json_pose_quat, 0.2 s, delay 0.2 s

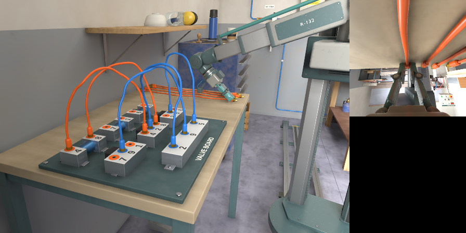R 72 -455 20, -17 69 -71, -97 -24 0, 12. Base. Camera 1192 42 355, -76 -55 -34, -59 81 0
{"arm": {"position": [0.072, -0.455, 0.020], "rotation": [0.237, -0.727, 0.569, 0.302], "gripper": 0.012}, "base": [0.000, 0.000, 0.000]}

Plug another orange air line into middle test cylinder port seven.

{"arm": {"position": [0.095, -0.449, 0.051], "rotation": [0.191, -0.760, 0.566, 0.254], "gripper": 0.000}}
